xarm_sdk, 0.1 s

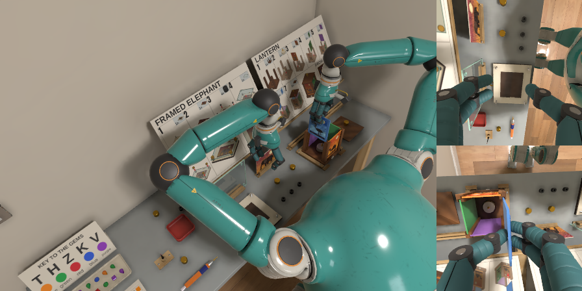R 372 -227 220, 1 11 -99, -11 99 11, 0, tips 0 -8 143, 12 6 146, -12 6 146. L 342 50 236, 1 -1 -100, -100 -10 -1, 45, tips 0 31 145, 12 -31 146, -12 -31 147. Base. Camera -117 454 975, 60 -32 -73, -58 -81 -12
right.set_servo_cartesian([372.3, -226.8, 219.8, 173.8, 1.0, -174.0])
right.set_gripper_position(0)
right.move_thumb(0.0, -8.4, 143.4)
right.move_index(11.5, 6.4, 145.6)
right.move_middle(-11.5, 6.3, 145.7)
left.set_servo_cartesian([342.3, 49.6, 235.6, -179.6, -0.4, -84.4])
left.set_gripper_position(305)
left.move_thumb(0.0, 31.4, 145.1)
left.move_index(11.5, -30.9, 146.4)
left.move_middle(-11.5, -31.1, 146.5)
base.move(0.0, 0.0, 0.0)

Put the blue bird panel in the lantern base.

right.set_servo_cartesian([372.3, -226.8, 212.8, 173.9, 0.9, -174.0])
right.move_thumb(0.0, 19.2, 125.7)
right.move_index(11.5, -17.0, 132.2)
right.move_middle(-11.5, -17.1, 132.3)
left.set_servo_cartesian([342.3, 49.4, 235.8, -179.6, -0.4, -84.4])
left.set_gripper_position(306)
left.move_thumb(0.0, 31.5, 145.1)
left.move_index(11.5, -31.2, 146.5)
left.move_middle(-11.5, -31.6, 146.3)
base.move(-0.1, 0.0, 0.0)
